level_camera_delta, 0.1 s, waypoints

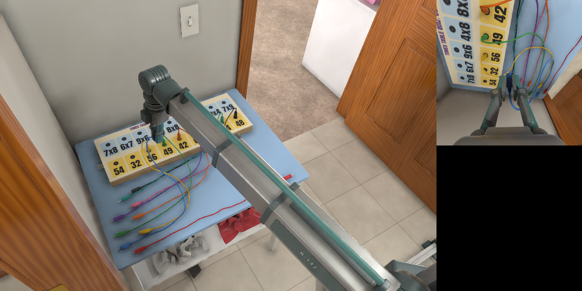R -185 835 710, -8 99 -8, 67 0 -74, 11. Base. Camera 1030, 2 78 63, 100 -2 0

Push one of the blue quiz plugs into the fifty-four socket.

R392504506481494520489 B500500500
